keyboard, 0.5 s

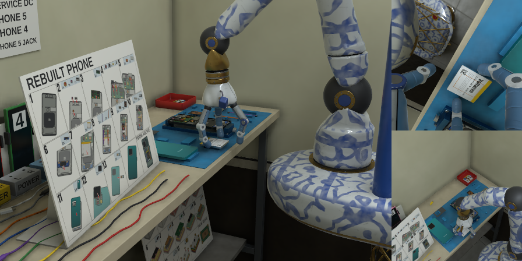R 70 450 1324, 9 99 -4, -90 10 43, 76, tips 0 -46 147, 40 23 146, -40 23 147. Base. Camera 477, 0 31 95, 100 0 0

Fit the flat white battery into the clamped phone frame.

> x25 thumb 0 -6 0 index -17 -10 0 middle 17 -10 0
